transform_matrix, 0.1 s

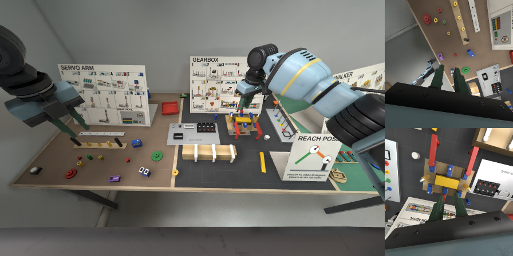R 650 -236 930, 0 -1 -100, -42 91 -1, 24. L 431 327 1025, 0 -1 -100, 80 -60 1, 24. Base. Head 0 49. Camera 192 0 1306, 66 0 -76, 0 -100 0
right matrix: -0.906 -0.424 -0.002 0.650 -0.424 0.906 -0.009 -0.236 0.006 -0.007 -1.000 0.930; gripper: 0.024
left matrix: 0.604 0.797 0.003 0.431 0.797 -0.604 -0.008 0.327 -0.005 0.008 -1.000 1.025; gripper: 0.024
base: 0.000 0.000 0.000
head: -0.002 0.856

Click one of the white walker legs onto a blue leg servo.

right matrix: -0.712 -0.702 -0.008 0.631 -0.702 0.712 -0.011 -0.227 0.013 -0.002 -1.000 0.930
left matrix: 0.604 0.797 0.004 0.431 0.797 -0.604 -0.008 0.327 -0.004 0.008 -1.000 1.026
